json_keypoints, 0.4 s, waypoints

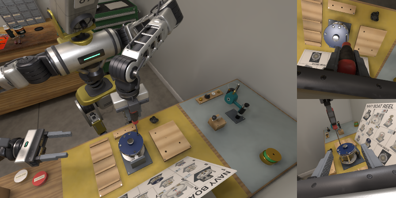R 367 -240 237, 44 88 -18, 89 -45 0, 66. L 426 3 260, 0 0 -100, 23 97 0, 29. Base. Camera 716 -120 692, -55 37 -75, 60 80 -5
{"right": {"points": [313.5, -345.1, 258.0, 328.3, -220.3, 236.8, 404.8, -258.7, 237.0]}, "left": {"points": [426.6, 3.1, 380.2, 431.9, 27.1, 260.2, 420.7, -20.5, 260.1]}, "base": [0.0, 0.0, 0.000]}

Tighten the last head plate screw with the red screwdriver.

{"right": {"points": [313.5, -345.1, 257.8, 328.3, -220.3, 236.6, 404.9, -258.7, 236.8]}, "left": {"points": [425.7, 3.8, 380.4, 419.4, 12.5, 260.4, 432.0, -3.1, 260.3]}}
